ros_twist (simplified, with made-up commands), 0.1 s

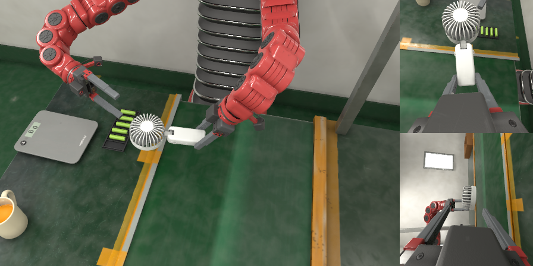R 654 -226 954, 41 90 -15, -9 -12 -99, 80. L 680 10 911, -2 -52 -86, -98 -15 11, 41. Camera 1211 127 1652, -59 -13 -80, -21 98 0

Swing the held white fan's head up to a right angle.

right_twist: {linear: {x: 0.000, y: 0.000, z: 0.000}, angular: {x: 0.00, y: 0.00, z: 0.00}}
right_gripper: {position: 0.080}
left_twist: {linear: {x: 0.000, y: -0.016, z: 0.010}, angular: {x: 0.00, y: 0.03, z: -0.09}}
left_gripper: {position: 0.031}
